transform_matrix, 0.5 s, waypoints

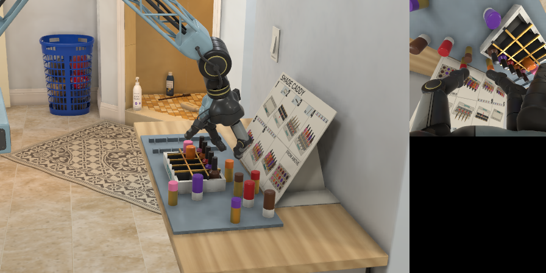R 725 -237 145, 29 19 -94, -42 90 6, 36, tips 0 -31 176, 30 125 157, 0 29 178, -30 123 158. Camera 105 -1649 738, 34 88 -34, 94 -35 4
matrix: -0.860 -0.422 0.286 0.725 -0.380 0.905 0.192 -0.237 -0.339 0.056 -0.939 0.145; gripper: 0.036; thumb: 0.000 -0.031 0.176; index: 0.030 0.125 0.157; middle: 0.000 0.029 0.178; ring: -0.030 0.123 0.158

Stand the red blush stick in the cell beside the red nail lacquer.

matrix: -0.888 -0.344 0.304 0.748 -0.308 0.938 0.160 -0.323 -0.340 0.049 -0.939 0.114; gripper: 0.037; thumb: 0.000 -0.030 0.176; middle: 0.000 0.028 0.178; ring: -0.030 0.125 0.157
